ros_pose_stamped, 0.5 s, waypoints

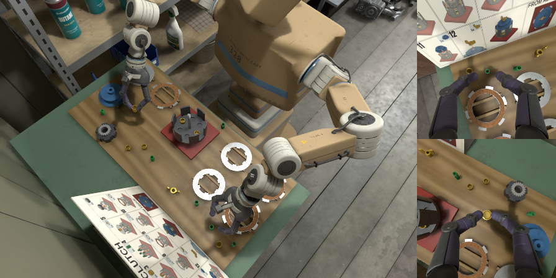R 526 -146 119, 44 24 -87, 48 -88 0, 14, tips 0 -15 146, 0 16 146. L 589 321 108, 48 -13 -87, -27 -96 0, 33, tips 0 25 146, 0 -24 147. Base. Camera 731 404 970, -32 -30 -90, -72 70 2
right_pose: {position: {x: 0.5258, y: -0.1463, z: 0.1192}, orientation: {x: -0.935, y: -0.240, z: -0.252, w: 0.063}}
right_gripper: {position: 0.0137}
right_thumb: {thumb_x: 0.0000, thumb_y: -0.0146, thumb_z: 0.1457}
right_index: {index_x: 0.0000, index_y: 0.0157, index_z: 0.1463}
left_pose: {position: {x: 0.5892, y: 0.3207, z: 0.1079}, orientation: {x: 0.958, y: -0.133, z: 0.253, w: 0.034}}
left_gripper: {position: 0.0326}
left_thumb: {thumb_x: 0.0000, thumb_y: 0.0252, thumb_z: 0.1463}
left_index: {index_x: 0.0000, index_y: -0.0240, index_z: 0.1469}
base: {forward: 0.0000, left: 0.0000, turn_left: 0.000}

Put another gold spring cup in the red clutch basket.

right_pose: {position: {x: 0.4439, y: -0.0570, z: 0.1470}, orientation: {x: -0.906, y: -0.336, z: -0.241, w: 0.091}}
right_gripper: {position: 0.0003}
right_thumb: {thumb_x: 0.0000, thumb_y: -0.0079, thumb_z: 0.1432}
right_index: {index_x: 0.0000, index_y: 0.0048, index_z: 0.1427}
left_pose: {position: {x: 0.6214, y: 0.3695, z: 0.0644}, orientation: {x: 0.954, y: -0.150, z: 0.256, w: 0.036}}
left_gripper: {position: 0.0328}
left_thumb: {thumb_x: 0.0000, thumb_y: 0.0248, thumb_z: 0.1462}
left_index: {index_x: 0.0000, index_y: -0.0239, index_z: 0.1468}
base: {forward: 0.0000, left: -0.0010, turn_left: -0.001}
